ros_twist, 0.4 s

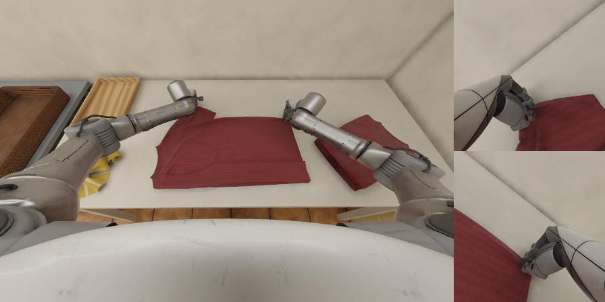R 695 -312 18, 2 0 -100, 100 0 2, 0, tips 17 40 136, 25 55 136, 6 56 135, -11 51 131. L 774 180 15, 2 0 -100, -100 0 -2, 0, tips 18 -46 131, 24 -63 135, 7 -62 134, -11 -59 131. Base. Head 0 60. Camera 120 0 675, 49 0 -87, 0 -100 0

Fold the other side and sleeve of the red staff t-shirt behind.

right_twist: {linear: {x: 0.000, y: 0.000, z: 0.000}, angular: {x: 0.00, y: 0.00, z: 0.00}}
right_gripper: {position: 0.000}
right_thumb: {thumb_x: 0.000, thumb_y: 0.000, thumb_z: 0.000}
right_index: {index_x: 0.000, index_y: 0.000, index_z: 0.000}
right_middle: {middle_x: 0.000, middle_y: 0.000, middle_z: 0.000}
right_ring: {ring_x: 0.000, ring_y: 0.000, ring_z: 0.000}
left_twist: {linear: {x: 0.000, y: 0.000, z: 0.000}, angular: {x: 0.00, y: 0.00, z: 0.00}}
left_gripper: {position: 0.000}
left_thumb: {thumb_x: 0.000, thumb_y: 0.000, thumb_z: 0.000}
left_index: {index_x: 0.000, index_y: 0.000, index_z: 0.000}
left_middle: {middle_x: 0.000, middle_y: 0.000, middle_z: 0.000}
left_ring: {ring_x: 0.000, ring_y: 0.000, ring_z: 0.000}
cmd_vel: {linear: {x: 0.000, y: 0.000}, angular: {z: 0.000}}
head: {pan: 0.00, tilt: 0.00}
